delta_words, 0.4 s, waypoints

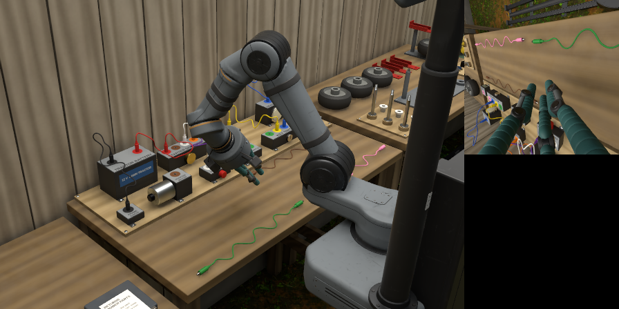R 69 830 1324, 44 78 45, 8 47 -88, 21. Base. Camera 937, 0 50 87, 100 -1 0

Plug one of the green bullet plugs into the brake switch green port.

R right 98 down 60 away 4 tipaway 3 ccw 12 tipright 21 B500500500
